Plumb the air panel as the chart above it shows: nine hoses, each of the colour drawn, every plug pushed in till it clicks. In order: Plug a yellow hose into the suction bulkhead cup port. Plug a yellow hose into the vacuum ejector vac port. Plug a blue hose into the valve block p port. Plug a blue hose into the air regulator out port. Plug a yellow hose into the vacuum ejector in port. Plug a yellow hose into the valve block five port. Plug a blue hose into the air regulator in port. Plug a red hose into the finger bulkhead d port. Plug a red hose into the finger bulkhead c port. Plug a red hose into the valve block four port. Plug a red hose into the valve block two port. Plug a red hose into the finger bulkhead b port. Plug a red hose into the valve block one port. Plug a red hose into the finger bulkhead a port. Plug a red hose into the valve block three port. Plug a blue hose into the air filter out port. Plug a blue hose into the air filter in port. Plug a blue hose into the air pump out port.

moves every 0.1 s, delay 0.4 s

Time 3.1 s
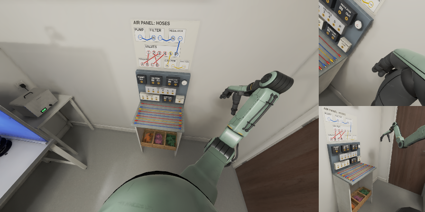C545 R602615368500600500499500600115t519487648i527625649m505626650r484626645e563621299 E498545

hold
Rm500498500
Ri497500500m500477498r500488501
Ri495500500m501448482r500451492
Ri493500499m502436455r502430465
Rm502455450r503442438
Rm502481465r503474446
Rm501496487
Rm500499493r500500492
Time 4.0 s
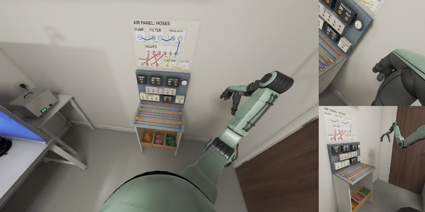C545 R602615368500600500499500600098t519487648i523624649m506584639r483590642e563621299 E498545

Ri500501500m500500495
R504512490501507503500t500503501i500497500m500500496
R512532474504517507500t500507501i500493500
R515544461506524509500t500510501i500491500
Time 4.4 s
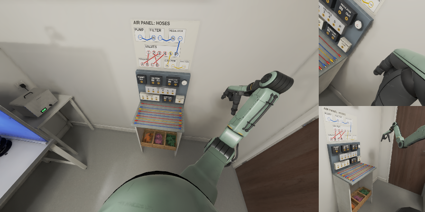C545 R602615368500600500499500600081t520487647i520621650m508553595r486548581e563621299 E498545

R513544456506526510500t500511500i500491500
R509542456506526511500t500510500i500490500
R505540456507525511500t500510500i500490498
R500536455507525510500t500510500i500489492
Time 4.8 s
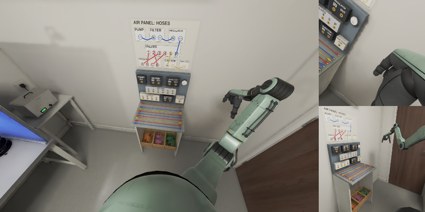C545 R605624360494600504516497599072t520492649i520615650m508553590r486548580e560633288 E498545

R497532454508525510500t500510495i501490486
R494528454508525510500t501511488i502491484
R491525454509525511500t501509484i502492489
R487520456509525510500t501507486i501491495
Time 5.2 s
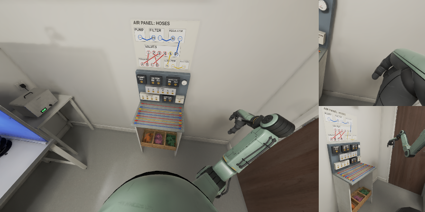C545 R608642341482596520553492584052t520506649i520601649m508553590r486548580e548651269 E498545

R484517456510525510500t501507491i501490499
R482512457511524510500t501509496i501494500
R479508459511524509500t501510499i501495500
R484505471508518506500i500497500
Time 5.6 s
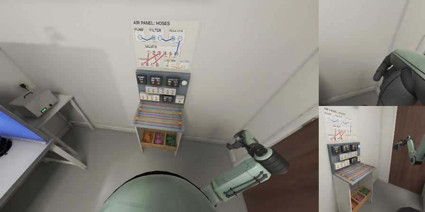C545 R604654322480589541583493556032t521520635i522588631m508553590r486548580e529663254 E498545

R493502488503507503500t500502500
R499501499500501501500t500501500
Rt500502499
Rt500501499i500499499
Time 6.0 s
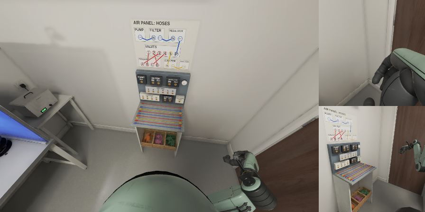C545 R596658305488578562598498522017t522530629i523580631m508553590r486548580e506668245 E498545

Rt500504498i501494498m500500498r500500498 B500500502
Rt500501500i500499500m500500499r500500499 B500500508
Rt500504499i500496499m500500499r500500498 B499500516
Rt500500501i500503501m500500501r500500501 B499500524
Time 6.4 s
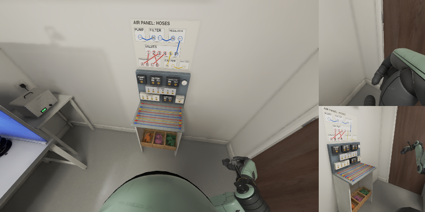C545 R595658303489576563598500518013t522533629i523578631m508553590r486548580e505668244 E498545

B499500531
B498500538
B497500545
B498500551
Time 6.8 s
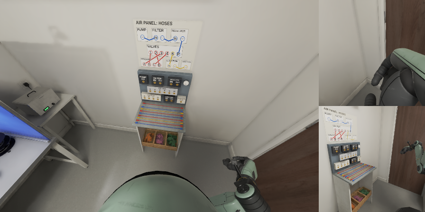C545 R595658303488577563598500518008t522536628i524575630m508552588r487548579e505668244 E498545

B498500555
R499500501 B497500559
B497500562
B497500565
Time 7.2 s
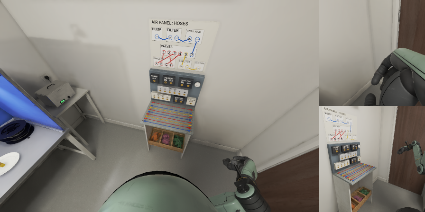C545 R596658304488577563598500518011t522535629i524578631m508552589r486548580e505668244 E498545

B497500566
B497500567
B497500567
B497500565
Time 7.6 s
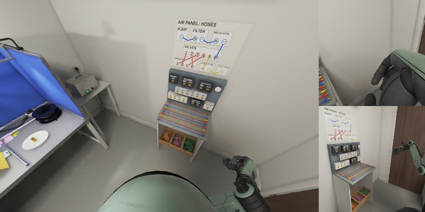C545 R595658304488577563598500518011t522535629i524578631m508552589r486548580e505668244 E498545

B497500562
B497500559
B497500555
B498500550
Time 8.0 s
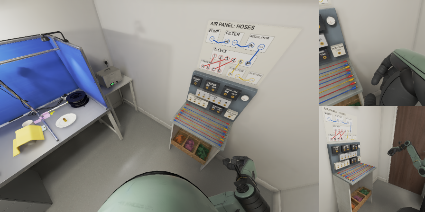C545 R595658304488577563598500518011t522535629i524578631m508552589r486548580e505668244 E498545

B498500544
B498500538
B498500531
B499500523
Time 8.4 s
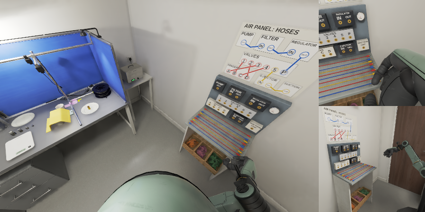C545 R595658304488577563598500518011t522535629i524578631m508552589r486548580e505668244 E498545

R501500499 B499500515
B500500508
B503500502
B509500498
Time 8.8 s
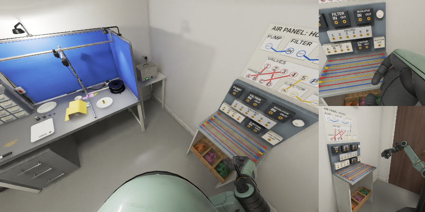C545 R595658304488577563598500518011t522535629i524578631m508552589r486548580e505668244 E498545

B518500496
B528500495
B537500493
B544500492
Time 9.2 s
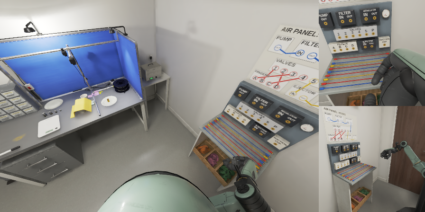C545 R595658304488577563598500518011t522535629i524578631m508552589r486548580e505669246 E498545

B550500491
B554499491
B558499490
B560499492
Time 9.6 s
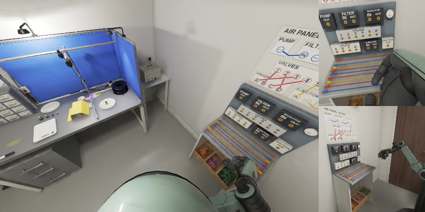C545 R596658304488576563598500518011t522535629i524578631m508552589r486548580e505668247 E498545

B560500492
B559500492
B556499491
B551499491
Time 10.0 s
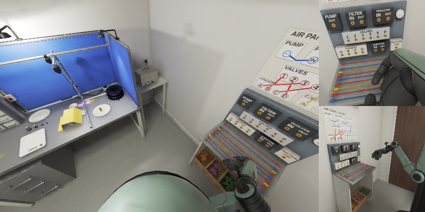C545 R595658304488577563598500518011t522535629i524578631m508552589r486548580e505668248 E498545

B546500494
B540500496
B532500495
B522500496
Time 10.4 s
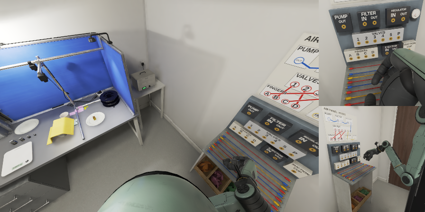C545 R596658303488577563598500518011t522535629i524578631m508552589r486548580e505668246 E498545

B513500498
hold
hold
hold
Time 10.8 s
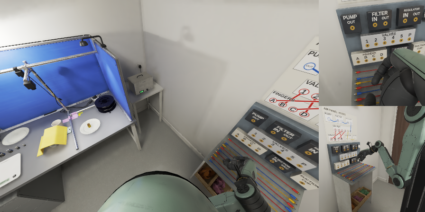C545 R596658303488577563598500518011t522535629i524578631m508552589r486548580e505668244 E498545

hold
hold
R500501500
R500506500e500506500
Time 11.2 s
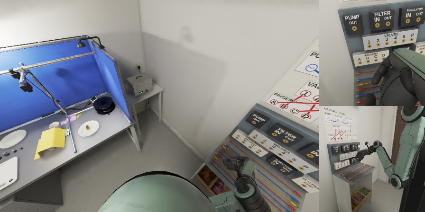C545 R595658304488577563598500518011t522535629i524578631m508552589r486548580e505668245 E498545

R500513500e500514500
R500516500e501518500
R500513500e501515500
R500506500
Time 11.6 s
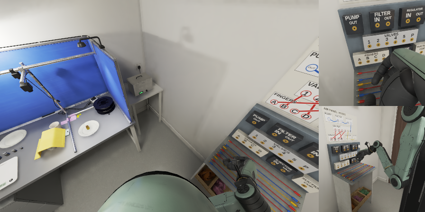C545 R596658303488577563598500518011t522535629i524578631m508552589r486548580e505669244 E498545

hold
hold
hold
hold
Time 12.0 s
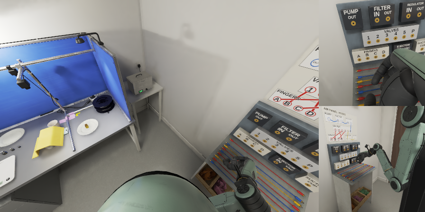C545 R595658303488577563598500518011t522535629i524578631m508552589r486548580e505668244 E498545

E493501
E472503
E441506
E407510
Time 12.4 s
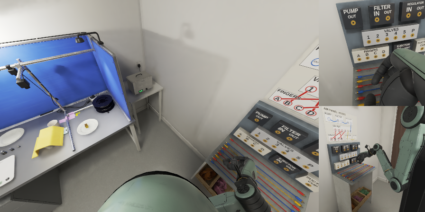C545 R596658303488577563598500518011t522535629i524578631m508552589r486548580e505668244 E498545

E380513
E362515
E357515
E365514
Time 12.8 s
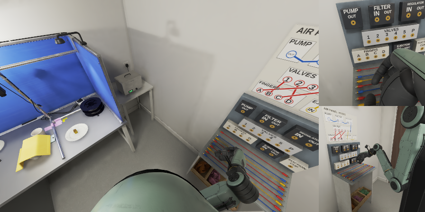C546 R578657322476577559592500538011t522535629i524578631m508552589r486548580e502668246 E486547

E385512
E415509
E450505
hold
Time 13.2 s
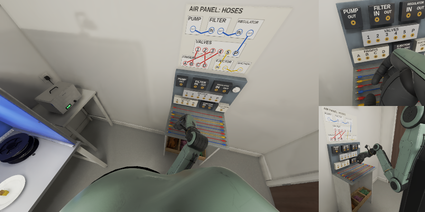C550 R512656353446577535554500584011t522535629i524578631m508552589r486548580e493667247 E452550

hold
hold
hold
hold
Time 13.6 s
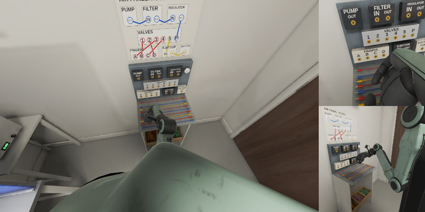C551 R476656352438577518528500596011t522535629i524578631m508552589r486548580e488666245 E435552

hold
R496515520500495497500
R492531540500490495500
R490537548499488494500
R491536548500488494500
R491534546501489494500
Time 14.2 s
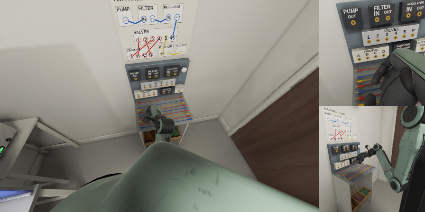C551 R475656353438577517526499597011t522535629i524578631m508552589r486548580e489666248 E435552

R491533544501489494500
R492532541501490494500
R492530539501491494500
R493528537501492494500
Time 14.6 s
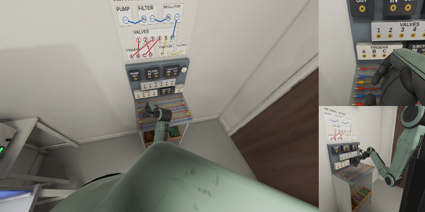C551 R471672373443582505507499600011t522535629i524578631m508552589r486548580e491663264 E435552

R494525534501492495500
R494524531501493496500
R495519524501495496500
R497509512
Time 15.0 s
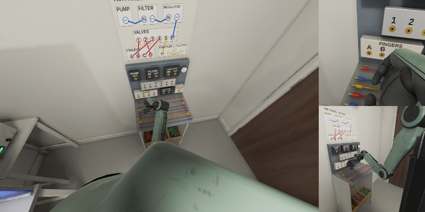C551 R468686390450586496491500600011t522535629i524578631m508552589r486548580e492656282 E435552

R499502503501500499500
hold
hold
R493510499
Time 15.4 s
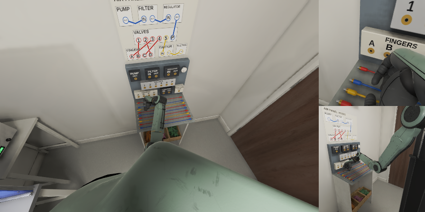C551 R465696402455589491481501598011t522535629i524578631m508552589r486548580e492650293 E435552

R486519498500499500500
R484521496
R487518497
R491514497
